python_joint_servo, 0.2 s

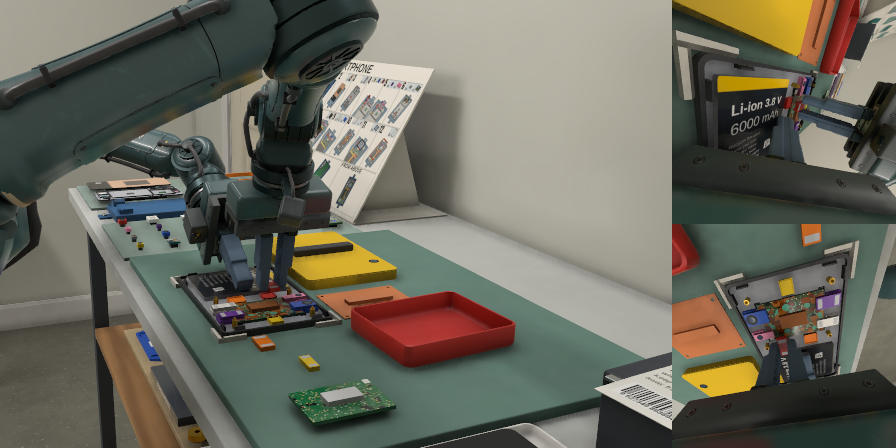R joints 117 10 -117 96 -59 54 -18, 421 52 47, 0 26 -97, -100 0 0, 11. L joints 83 63 -96 116 -50 40 -153, 398 93 35, 2 -84 -54, -1 -54 84, 0. Torso joints 245. Base. Camera 118 -780 341, 41 88 -25, 91 -42 2
right.servo_j([2.035, 0.183, -2.033, 1.676, -1.031, 0.943, -0.316])
right.gripper.move(0.011)
left.servo_j([1.444, 1.102, -1.668, 2.032, -0.867, 0.690, -2.672])
left.gripper.move(0.000)
torso.move(0.245)
base.move(0.000, 0.000, 0.000)

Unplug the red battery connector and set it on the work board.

right.servo_j([2.047, 0.236, -2.031, 1.701, -1.026, 0.964, -0.342])
right.gripper.move(0.000)
left.servo_j([1.441, 1.082, -1.706, 2.024, -0.914, 0.693, -2.645])
torso.move(0.243)
